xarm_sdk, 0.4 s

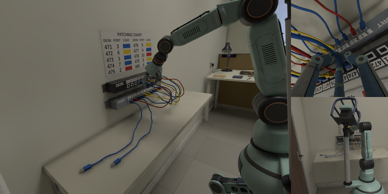R 533 73 198, 54 -2 -84, 78 41 48, 0, tips 0 -9 147, 4 2 142, -8 4 147. Base. Camera 42 728 413, 57 -75 -33, -80 -59 -6
arm.set_servo_cartesian([533.2, 72.8, 197.5, 150.3, 13.5, 110.0])
arm.set_gripper_position(0)
arm.move_thumb(0.0, -9.1, 147.1)
arm.move_index(4.3, 2.2, 142.2)
arm.move_middle(-8.3, 4.0, 147.2)
base.move(0.0, 0.0, 0.0)

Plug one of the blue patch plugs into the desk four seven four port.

arm.set_servo_cartesian([534.8, 75.4, 203.4, 150.8, 13.4, 109.7])
arm.move_thumb(0.0, -8.0, 145.9)
arm.move_index(-1.0, -0.6, 139.1)
arm.move_middle(-6.4, 3.3, 146.1)
base.move(0.1, 0.0, 0.0)
